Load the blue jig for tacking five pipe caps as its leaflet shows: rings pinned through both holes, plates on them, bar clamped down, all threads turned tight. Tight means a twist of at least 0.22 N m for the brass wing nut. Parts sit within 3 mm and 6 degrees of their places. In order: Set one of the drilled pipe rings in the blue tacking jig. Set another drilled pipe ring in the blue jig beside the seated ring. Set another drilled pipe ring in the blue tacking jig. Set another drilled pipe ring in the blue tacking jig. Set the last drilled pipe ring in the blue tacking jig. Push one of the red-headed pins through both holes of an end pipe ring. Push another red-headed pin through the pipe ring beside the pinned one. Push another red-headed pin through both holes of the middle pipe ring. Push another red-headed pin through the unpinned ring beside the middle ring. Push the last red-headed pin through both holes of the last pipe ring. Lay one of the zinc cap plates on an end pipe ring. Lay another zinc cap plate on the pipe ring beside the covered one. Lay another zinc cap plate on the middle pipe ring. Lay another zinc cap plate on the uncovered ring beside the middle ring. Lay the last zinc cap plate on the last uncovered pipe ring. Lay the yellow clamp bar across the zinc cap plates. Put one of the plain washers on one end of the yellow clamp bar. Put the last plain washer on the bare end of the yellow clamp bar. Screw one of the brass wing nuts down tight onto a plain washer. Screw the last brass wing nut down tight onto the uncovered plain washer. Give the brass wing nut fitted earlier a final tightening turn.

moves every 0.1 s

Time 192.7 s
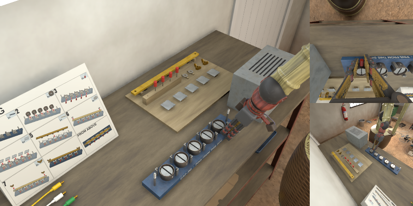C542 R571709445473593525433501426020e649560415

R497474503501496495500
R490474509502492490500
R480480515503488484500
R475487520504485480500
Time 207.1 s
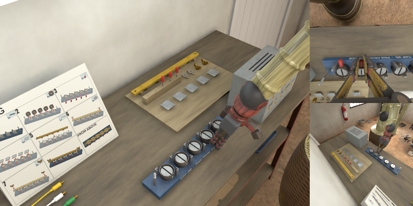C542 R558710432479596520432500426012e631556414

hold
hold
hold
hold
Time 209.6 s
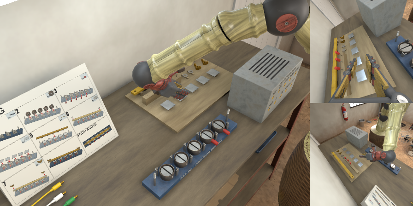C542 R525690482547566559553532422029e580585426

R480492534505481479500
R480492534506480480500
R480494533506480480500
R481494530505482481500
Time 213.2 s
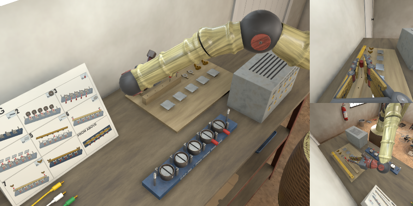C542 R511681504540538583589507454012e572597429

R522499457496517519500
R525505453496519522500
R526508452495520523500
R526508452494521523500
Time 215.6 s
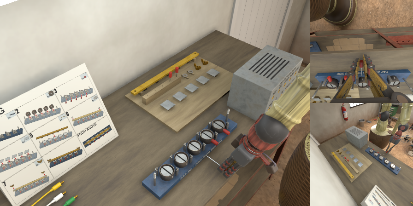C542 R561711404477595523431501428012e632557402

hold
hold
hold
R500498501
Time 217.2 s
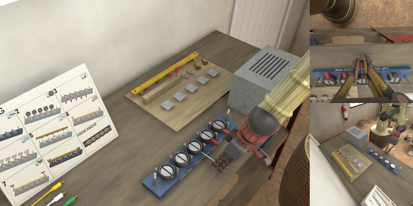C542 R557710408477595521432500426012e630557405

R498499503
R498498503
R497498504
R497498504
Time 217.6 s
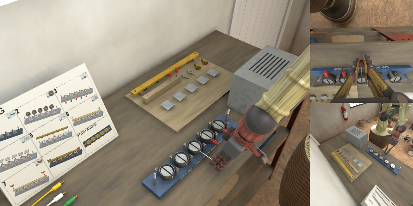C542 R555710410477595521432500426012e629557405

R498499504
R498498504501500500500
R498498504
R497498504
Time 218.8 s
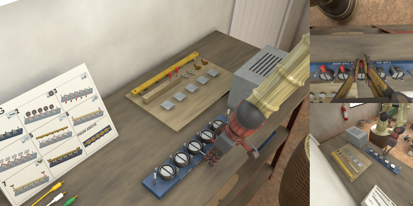C542 R550710415477595521432500426012e625558407

R498499504
R498499504
R498498503
R497498503
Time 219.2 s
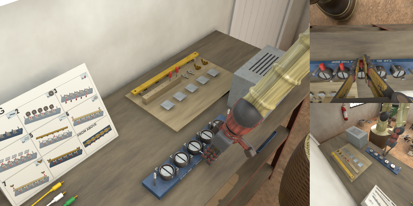C542 R548710416477595522432500426012e624558407

R497498504
R497498504
R498498504
R498498504
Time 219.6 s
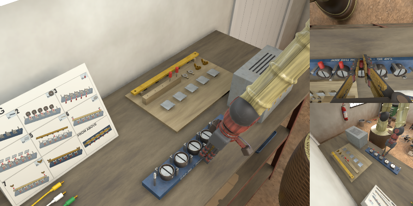C542 R547710418477595522432500426012e623558408

R498498504
R499498502
hold
hold
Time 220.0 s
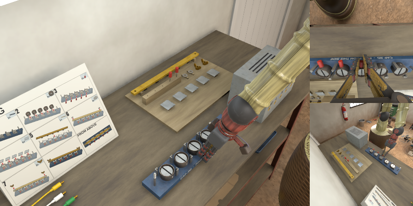C542 R546710419477595521432500426012e622559408

R501498500500500500510
R501498500500500500508
hold
hold
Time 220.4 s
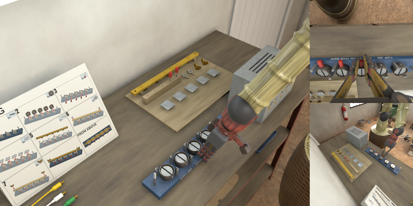C542 R546710419477595521433501426018e622558408

hold
hold
hold
hold
R502489499
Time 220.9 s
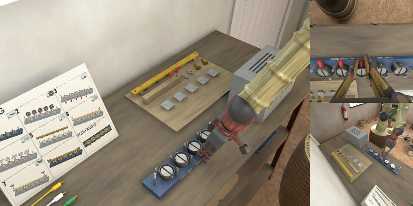C542 R546710419477595522432501426020e622559408

R502479500500499500510
R501473507501496496500
R499474517502492490500
R494480527503488485500
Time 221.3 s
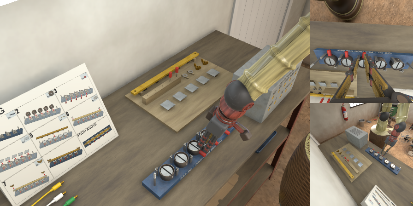C542 R545699424484596522439508421022e626554410

R491487535504484481500
R490491540504482479500
R490492542505482478500
R490493543505482478500
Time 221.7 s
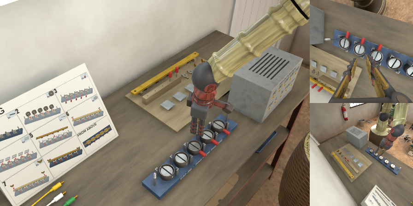C542 R540696441508596526467528410030e614557415

R490493542505481478500
R490493542505481479500
R490493543506481479500
R490493543506481479500
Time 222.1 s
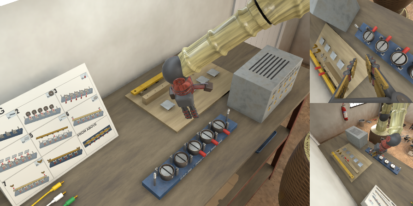C542 R536694456527590536499537407030e599566421

R489493543506481479500
R489493543506481479500
R489492543506481478500
R489492543506481478500
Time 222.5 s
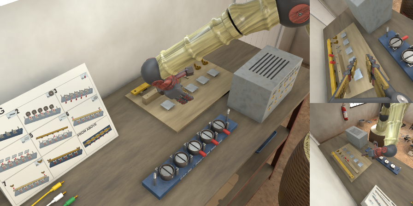C542 R530691475541576551536537415030e587577425

R489493543506481479500
R489492543506481479500
R489492543506481479500
R489492543506480479500
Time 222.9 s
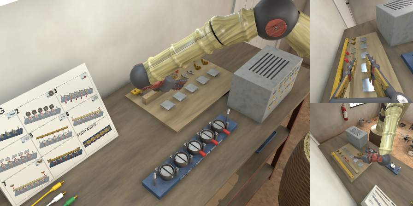C542 R524689495546555569571524434030e578588429

R488493542506480479500
R489494539505482480500
R490496535505484482500
R493500526504487487500
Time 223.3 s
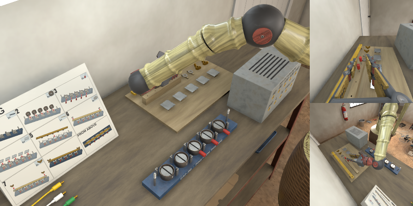C542 R519687511541538583589504454030e573597433

R496503517503491492500
R498502508
R500500502501498499500
hold
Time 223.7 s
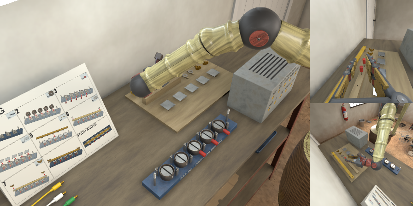C542 R517688514538534586591500459030e572599435

hold
R501506502500500501494
R501514504
R502519503
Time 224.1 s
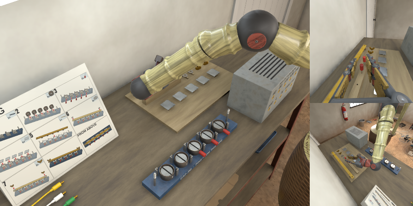C542 R517693515538534586591501459030e571601435

R501516500
R501508499
hold
hold
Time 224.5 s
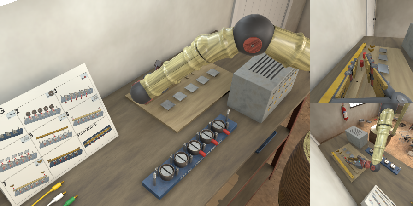C542 R517697515538534586591501459024e570604436

R502498500500500500483
hold
hold
hold
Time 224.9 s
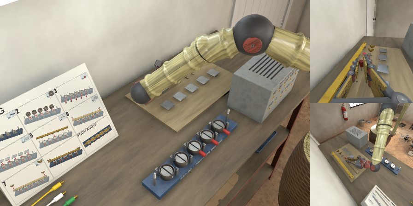C542 R517697515538534586591500459013e570605436

hold
hold
hold
hold
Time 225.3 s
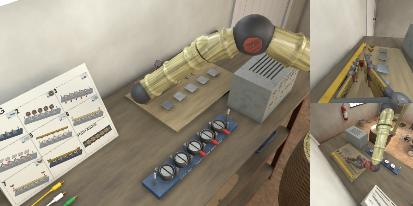C542 R517697515538534586591500459012e570605436

R502489500
R502480500
R502474499
R502472499
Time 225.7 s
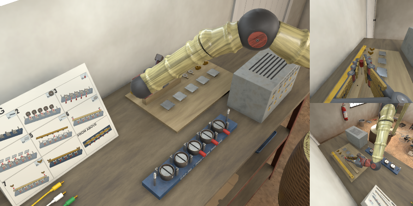C542 R517690515538534586591501459012e572600435

R502471497499501501500
R503473493499502503500
R506481480499507508500
R510490465498512513500
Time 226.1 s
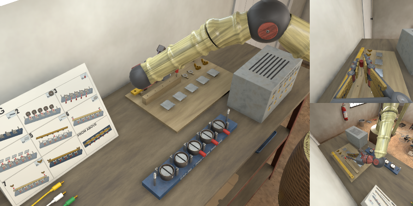C542 R519680509540539583588508453012e576593433

R513499454497516517500
R515504448496518520500
R515508447495519521500
R515508447495519521500
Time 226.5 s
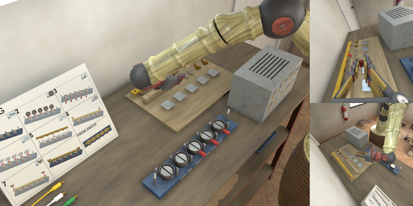C542 R525682488546556569569528433012e580586426

R515507447495519521500
R515507447495519522500
R514507447495519522500
R514507446495519521500
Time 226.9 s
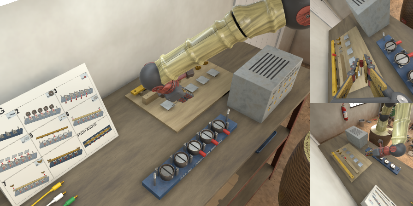C542 R531686465541574554538540416012e588576420

R514507446495519521500
R514508447495518521500
R514507447495518521500
R514507447495519521500
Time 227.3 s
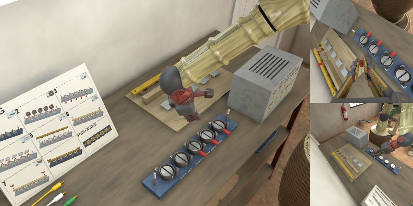C542 R536690443528587540502541409012e600566414

R513506447494519521500
R513507447494518521500
R513507446495518522500
R514507446495518522500
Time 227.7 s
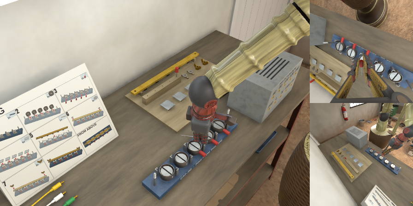C542 R542693420508595529466530411012e614558408

R514506447495518521500
R513507448495518521500
R513510450495518520500
R512515454495516518500
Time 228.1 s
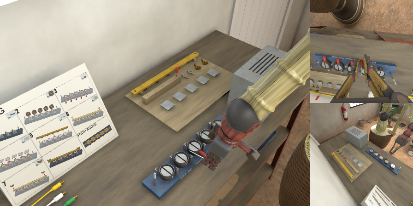C542 R547697399486596524438511422012e626555402

R509523465495511513500
R506528478497507509500
R503527490
R502520497499501502500
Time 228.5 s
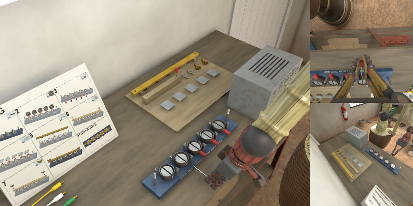C542 R549709391478595523431501428012e625559397

R502510499
hold
hold
hold
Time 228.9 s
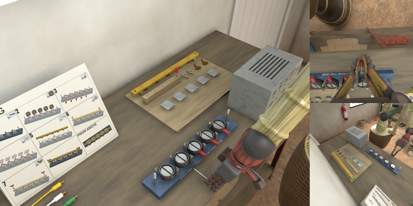C542 R549710391477595522431500428012e624560396

R501499500
R499498502
R498498504500499499500
R498497504
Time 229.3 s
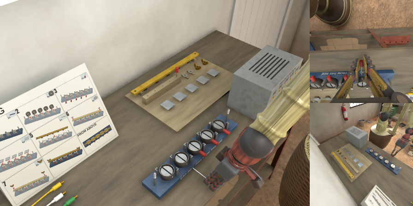C542 R548710392478595522431501427012e623560396

R498496504499499499500
R498495503499499500500
R498496503
R498498503
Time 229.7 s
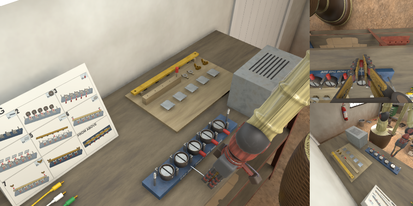C542 R547709393478595521432500427012e623560398

R497498503
R497499504
R498499504
R498499504
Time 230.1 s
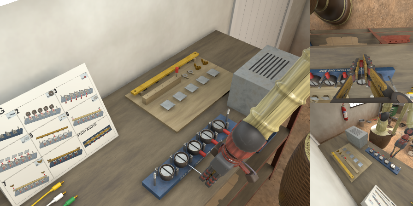C542 R545710395478595521432500427012e622560398

R498499503
R498500503
R498499503
R497499503
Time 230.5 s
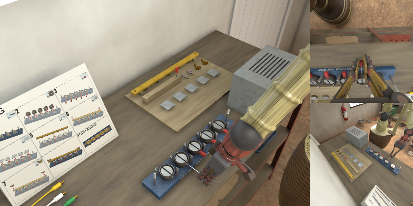C542 R543710396478595521432500427012e621560399

R497498503
R498498504
R498498504
R497498504
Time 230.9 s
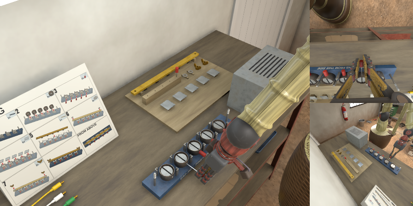C542 R542710398478595521432500427012e620561399

R497498504
R497498503
R498498503
R498498504
